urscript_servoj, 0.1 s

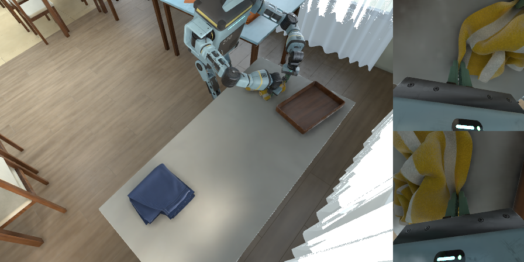R joints 92 16 -99 71 -87 66 -33, 505 -38 16, -12 22 -97, 99 -6 -14, 4. L joints 80 30 -79 81 -104 76 -13, 508 130 15, -6 -20 -98, -88 -46 15, 4. Torso joints 470. Base. Camera 1021 -1134 1404, -44 31 -84, 71 69 -11
servoj([1.6000, 0.2827, -1.7230, 1.2477, -1.5215, 1.1537, -0.5685]) # right
rq_move(245) # right
servoj([1.3886, 0.5152, -1.3853, 1.4199, -1.8070, 1.3223, -0.2228]) # left
rq_move(245) # left
set_torso([0.470])
set_base([0.000, 0.000, 0.0000])

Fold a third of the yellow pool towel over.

servoj([1.5946, 0.2782, -1.7249, 1.2369, -1.5238, 1.1494, -0.5739]) # right
rq_move(248) # right
servoj([1.3851, 0.5103, -1.3911, 1.4122, -1.8131, 1.3208, -0.2227]) # left
rq_move(251) # left
